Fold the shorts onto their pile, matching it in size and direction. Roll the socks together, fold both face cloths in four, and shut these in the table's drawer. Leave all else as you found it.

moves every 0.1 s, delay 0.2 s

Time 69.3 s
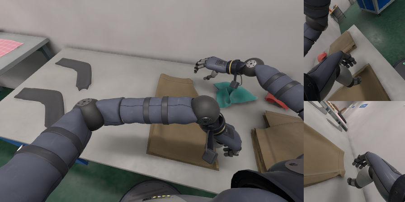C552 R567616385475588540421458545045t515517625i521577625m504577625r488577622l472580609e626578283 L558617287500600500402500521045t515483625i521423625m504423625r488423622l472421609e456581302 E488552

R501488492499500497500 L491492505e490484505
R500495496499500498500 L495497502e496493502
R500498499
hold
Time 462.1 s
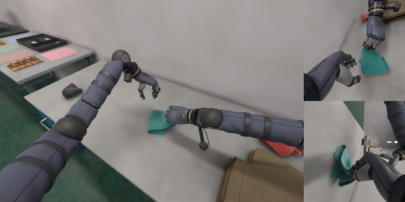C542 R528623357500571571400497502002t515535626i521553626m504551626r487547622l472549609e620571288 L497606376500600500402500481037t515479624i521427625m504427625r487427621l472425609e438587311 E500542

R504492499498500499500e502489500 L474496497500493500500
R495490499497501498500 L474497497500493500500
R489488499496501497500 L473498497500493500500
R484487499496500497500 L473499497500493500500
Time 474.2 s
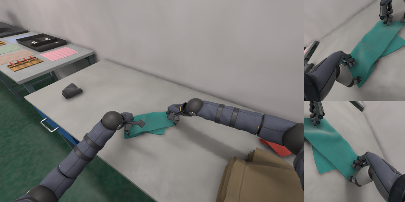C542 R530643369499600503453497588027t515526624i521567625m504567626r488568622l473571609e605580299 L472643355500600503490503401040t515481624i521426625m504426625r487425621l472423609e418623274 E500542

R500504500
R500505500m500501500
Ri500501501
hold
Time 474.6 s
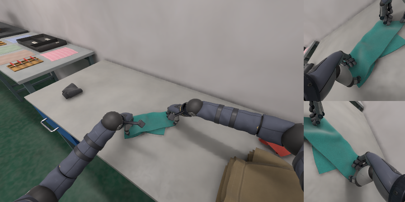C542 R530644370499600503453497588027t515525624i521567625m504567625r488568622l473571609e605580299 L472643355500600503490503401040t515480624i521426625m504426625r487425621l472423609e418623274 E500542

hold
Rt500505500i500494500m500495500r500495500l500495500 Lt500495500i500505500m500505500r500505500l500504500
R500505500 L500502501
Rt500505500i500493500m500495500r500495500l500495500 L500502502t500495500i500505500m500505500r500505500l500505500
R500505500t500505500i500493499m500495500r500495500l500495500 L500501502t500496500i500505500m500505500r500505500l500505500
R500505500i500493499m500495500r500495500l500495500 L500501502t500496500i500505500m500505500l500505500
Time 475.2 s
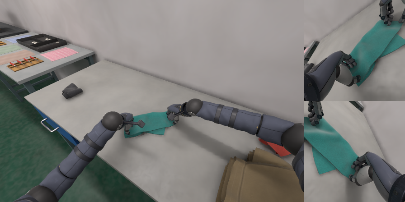C542 R530644370498600503453497588019t515529624i521563626m504563625r488564622l473566609e605580299 L472643355500600503490503401032t515477624i521430625m504430625r487430621l472427609e418623274 E500542

R500505500t500505500i500493500m500495500r500495500l500495500 Lt500495500i500505500m500505500r500505500l500505500
R500505501t500506500m500495500r500494500l500495500 L500502502t500495500i500505500m500505500r500505500l500505500
Rt500507500i500493500m500495500r500495500l500495500 L500502502t500495500i500505500m500505500l500506500
Rt500502499i500492498m500494499r500494500l500495500 L500501502t500495500i500506500m500505500r500505500l500506500
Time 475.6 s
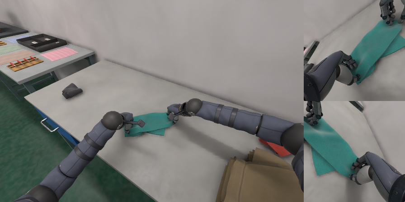C542 R530644371498600503453496588012t515531625i521557626m504558626r488558622l473560609e604580299 L472643355500600503490503401024t515474625i521435625m504435625r487435621l472433609e418623274 E500542

Ri500492498m500494500r500494500l500495500 L500502502t500494500i500506500m500505500r500505500l500506500
R500505500m500494499r500494500l500495500 Lt500494500i500506500m500506500r500505500l501506500
Rt500505499i500498500m500499500r500495499l500494500 Lt500493499i500507499m500506499r500505500l501506500
Rt501510498i499499499m500499499 Lt500492499i500507499m500506499r500505500l500506500
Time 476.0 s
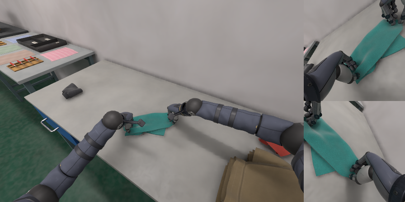C542 R530644371498600503453497588006t515531625i521550625m504554625r488552622l472555609e604580299 L472643356500600503489503401015t515470625i521440626m504440626r487441621l472439609e418623275 E500542

Rt501515497i499497499m501498499 L500503500t500492499i500507499m500506499r500505500l500506500
Rt501515496i499497499m501497499 Lt500497499i500507499m500506500r500505500l500506500
Rm500496499 Li500503499m500506500r500505500
Lm500507499r500505500
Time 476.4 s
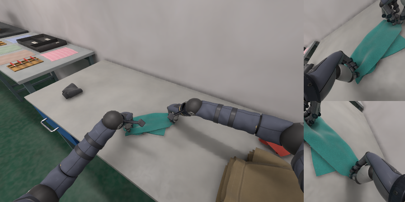C542 R529644371499600503453497588002t515533625i521546624m504553625r488547621l472549609e604580300 L473643356500600503489503401007t515467625i521445626m504445626r487447622l472447610e418623275 E500542

Lt500493499i499504499m501502499
Lt501489497i499507498m501502498
Rt501515495i500495498 Lt501484495i499509497m501503497
R501501500t501518494i500493497m501495498 L499502500t502479493i499512495m500505497
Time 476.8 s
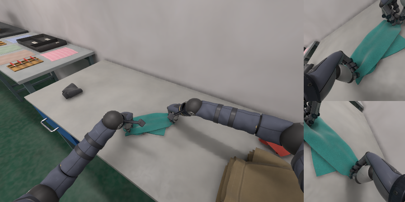C542 R529644371499600503453497588001t515534625i520547625m503552625r488547621l472549609e604580300 L473643356500600503489503401005t515468625i521446626m504448626r487453622l472451610e419623275 E500542

R501497499499500500500t501519494 L499501500i499512496
R501490499 L498500500
R500484499499501500500 L498498499499500499500
R496482496499505500500i498492497 L497498499500500496500
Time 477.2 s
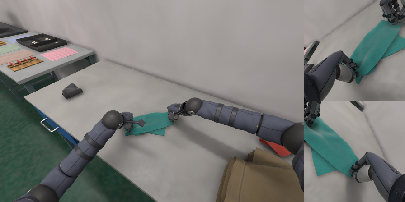C542 R530643370499600502453497588000t514542623i522547625m504549624r488547621l472549609e604580299 L473643356500600503489503401002t515465625i522447626m504449625r487453622l472451610e418623274 E500542

R493484493500508500500 L497498500500501494500
R490487490500508500500 L497498500500502493500
R489490489500508500500i499493497m500497499r500504500l500504500 L497498500500502493500
R488494488500509500500 L497499500500501493500
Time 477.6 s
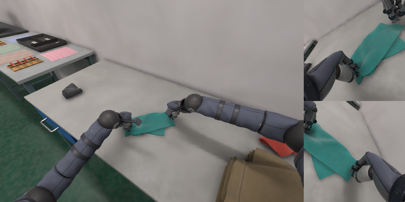C542 R528636368499600502460498592000t513542623i521549625m504549624r488547621l472549609e605578299 L472642355507600502488503401002t515465625i522448626m504449625r487453622l472451610e417623273 E500542

R487499487500510500500 L498500500501501493500
R487503487500510500500 L498500500501502494500
R488506488500510500500 L498500500500502495500
R489509489500509499500 L498500500500501496500
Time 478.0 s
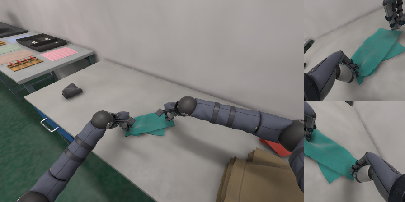C542 R523633363499600502472498596000t513542623i521549625m504549625r488550621l472552609e602579301 L471641355516599502487505401001t515465625i522447626m504449625r487453622l472451610e414624270 E500542

R490511489499508499500e488507505 L499500500500501496500
R492510491499506500500e491506503 L499500500500501497500
R494507495500504500500e495505501 L499501500500501498500
hold
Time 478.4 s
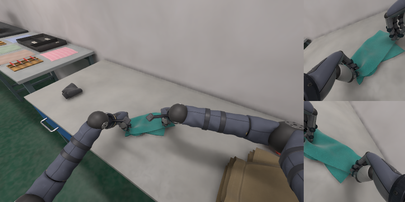C542 R518637357499600502487498599000t513542623i521549625m504549625r488551621l472553609e598583302 L471641355523597502485506401001t515465625i522447626m504449625r487453622l472451610e413624268 E500542

hold
R500501500
hold
hold
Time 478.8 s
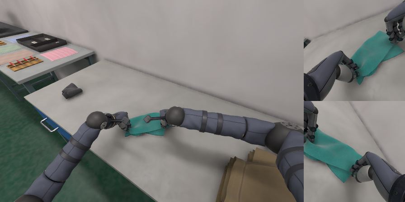C542 R517639357499600502489498599000t513542623i521549625m504549625r488551621l472553609e596584303 L471641355524597502484506401001t515465625i522447626m504449625r487453622l472451610e412624268 E500542

hold
R503497501500499500500t503509497i499495498m500499499r500502501l500502500
R506493503500498500500t502498500i500507501m500508501r499509501l499508501
R510491506501497500500t502485501i501517500m499520502r500518501l500517501
R513490509501496500500t501479501i501520500m499524502l501517500
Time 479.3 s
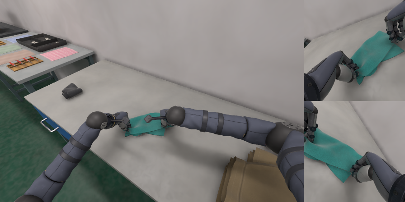C542 R518638357500600502488498599000t514542623i521550625m504550625r488552622l472554609e596584303 L471641355524597502484506401001t515465625i522447626m504449625r487453622l472451610e412624268 E500542

R515493512500496500500i500516500m500515500r501509499l501512499
R515498514500495500500t500491501r500507499l501507499
R514500515500495500500 L500500500
R514500515500496500500r500503500l500502500
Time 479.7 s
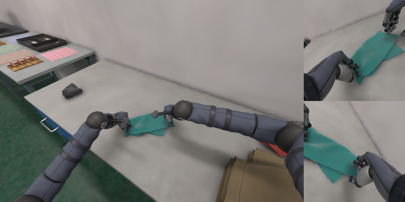C542 R523635361500600502482498598033t515523624i521570626m503572626r488569622l472572609e601581301 L471641355524597502484506401001t515465625i522447626m504449625r487453622l472451610e412624268 E500542

R510501512500496500500
R506501508501497500500
R503500504
hold
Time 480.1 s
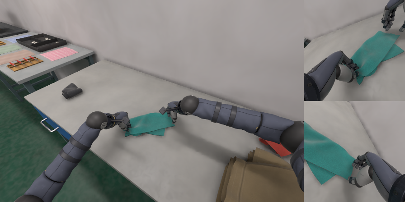C542 R528635367500600502476498597036t515521625i521572626m504573626r488573621l473575609e603579300 L471641355524597502484506401001t515465625i522447626m504449625r487453622l472451610e412624268 E500542

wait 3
R500501500
R500501499
hold
R500500500
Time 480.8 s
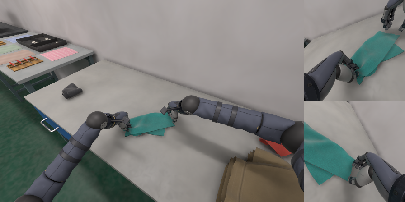C542 R529636368500600503476497597036t515521625i521572626m504573626r488573621l473575609e604579300 L471641355524597502484506401001t515465625i522447626m504449625r487453622l472451610e412624268 E500542

hold
hold
R496504500499502500500
R492508500499504501500e491502505
R490510501500505501500
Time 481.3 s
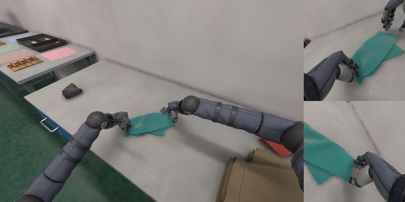C542 R529636368500600503476497597036t515521625i521572626m504573626r488573621l473575609e604579300 L471641355524597502484506401001t515465625i522447626m504449625r487453622l472451610e412624268 E500542

R491508501500504500500
R495506500
R499502500500501500500
hold
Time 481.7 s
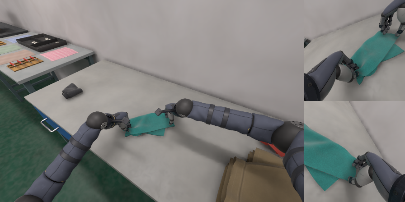C542 R525640368499600502482498598036t515521625i521572626m504573626r488573621l473575609e600581302 L471642355524597502484506401001t515465625i522447626m504449625r487453622l472451610e412624268 E500542

hold
hold
hold
R500506500
R500511500501500499500
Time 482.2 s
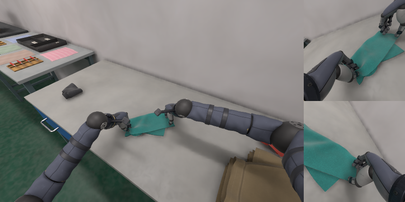C542 R525640368499600502483498598036t515521625i521572626m504573626r488573621l473575609e599582302 L471642355524597502484506401001t515465625i522447626m504449625r487453622l472451610e412624268 E500542

R500508500
hold
Ri500501500
hold
